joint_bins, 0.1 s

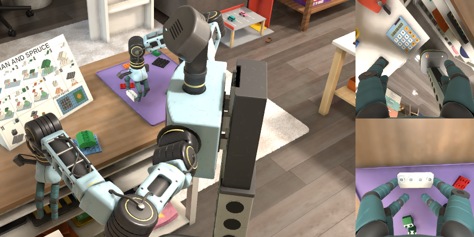R joints 75 104 -95 116 -96 70 -120, 319 -473 53, 0 0 -100, 68 -73 0, 63, tips 18 -38 131, 19 41 132, -19 22 132, -19 -20 131. L joints 151 77 -129 120 111 -102 131, 369 323 287, 0 0 -100, 0 -100 0, 112, tips 19 66 131, 19 -66 131, -19 -66 131, -19 66 131. Torso joints 642. Base. Camera -25 1112 1231, 8 -77 -63, -99 -13 3

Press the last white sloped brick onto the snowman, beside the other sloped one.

130 118 135 133 128 137 146 60 128 138 125 128 113 124 128 117 122 128 139 122 128 128 128 128 128 128 128 255 128 128 128 128 128 128 128 128 128 128 128 128 128 128 128 128
